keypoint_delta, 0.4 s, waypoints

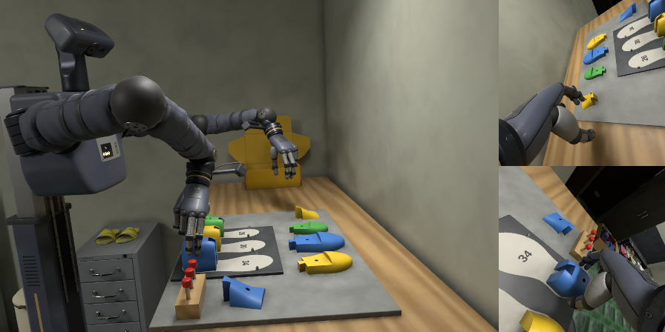R -147 322 822, -18 98 0, 0 0 -100, 68, tips 15 5 125, 24 88 126, 7 88 125, -10 40 66, -22 39 58. L 99 253 1245, 0 100 0, -50 0 87, 62, tips 15 -8 125, 23 -85 125, 6 -85 125, -10 -40 66, -22 -39 60. Camera 402, -1 17 98, 100 6 0

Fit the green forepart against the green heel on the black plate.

R523458478484500490534503497t500500500i500499500r500500500l500500500 L511524420517501503481501497t500500500i500500500m500500500l500500500
